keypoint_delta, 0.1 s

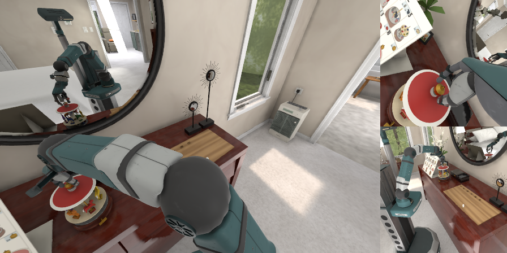R -429 458 270, 0 100 0, -92 0 39, 13, tips 3 27 124, 27 66 125, 6 44 66. Base. Camera 675, 0 60 80, 100 0 0

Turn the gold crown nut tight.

R500500500489500505511500496t497509500i503492500m500500502 B500500500
